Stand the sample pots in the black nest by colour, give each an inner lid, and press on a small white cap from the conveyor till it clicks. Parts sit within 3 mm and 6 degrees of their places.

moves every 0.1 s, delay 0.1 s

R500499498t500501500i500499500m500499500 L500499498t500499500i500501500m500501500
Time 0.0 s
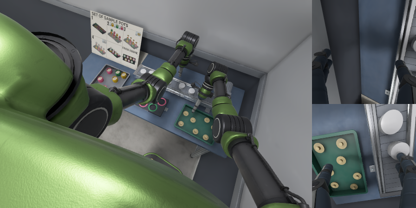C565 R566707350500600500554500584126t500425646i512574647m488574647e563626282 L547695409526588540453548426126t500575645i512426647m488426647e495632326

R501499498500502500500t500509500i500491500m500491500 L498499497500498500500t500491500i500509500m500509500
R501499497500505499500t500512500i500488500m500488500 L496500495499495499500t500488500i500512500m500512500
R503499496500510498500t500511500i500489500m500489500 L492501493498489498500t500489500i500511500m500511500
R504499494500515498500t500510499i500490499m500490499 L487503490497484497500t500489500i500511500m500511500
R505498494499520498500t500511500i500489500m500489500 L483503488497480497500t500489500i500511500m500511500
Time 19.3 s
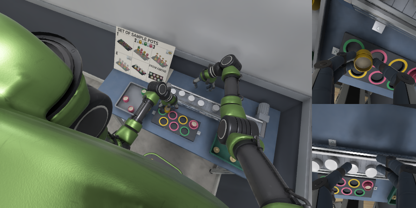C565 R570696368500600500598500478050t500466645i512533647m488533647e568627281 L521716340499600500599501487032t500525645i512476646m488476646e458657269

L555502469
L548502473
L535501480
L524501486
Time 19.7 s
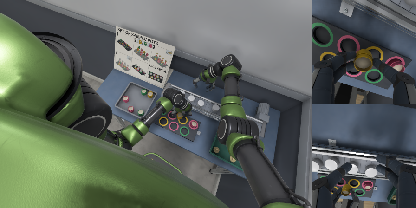C565 R570696368500600500598500478050t500466645i512533647m488533647e568627281 L539717330499600500599501487032t500525645i512476646m488476646e459657272

L512500492
hold
hold
L500499499
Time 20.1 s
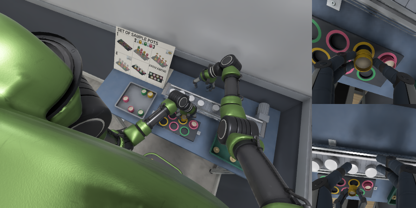C565 R570696368500600500598500478050t500466645i512533647m488533647e568627281 L543717328500600500599500487032t500525645i512476646m488476646e461657273

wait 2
L500509500
L499517500
L499521499
L500518499
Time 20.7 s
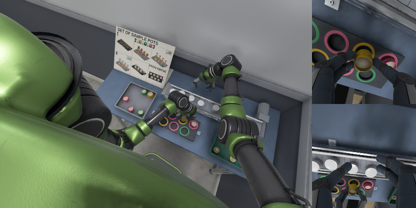C565 R570696368500600500598500478050t500466645i512533647m488533647e568627281 L543720328500600500599500487032t500525645i512476646m488476646e461657274

L500513499
L500510499
hold
hold
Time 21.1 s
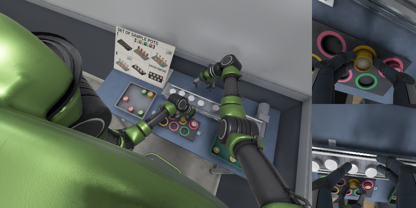C565 R570696368500600500598500478050t500466645i512533647m488533647e568627281 L543725328500600500599500487032t500525645i512476646m488476646e461657274

hold
Lt500491497i500507498m500508498
L500499499t500497499i500502499m500503499
L500498499t500501500i500499500m500499500
L500496499t500502500i500498500m500498500
L500489499t500503500i500497500m500497500
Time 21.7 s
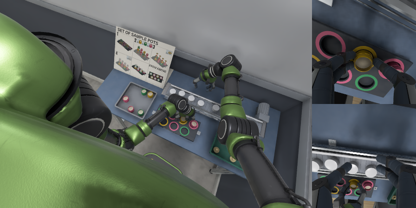C565 R570696368500600500598500478050t500466645i512533647m488533647e568627281 L543726328500600500599500487034t500526645i512475646m488474646e461657274

L498482499500499500500t500504500i500496500m500496500
L489478503500496500500t500509500i500491500m500492500
L477479507500492500500t500507500
L460484515500488500500
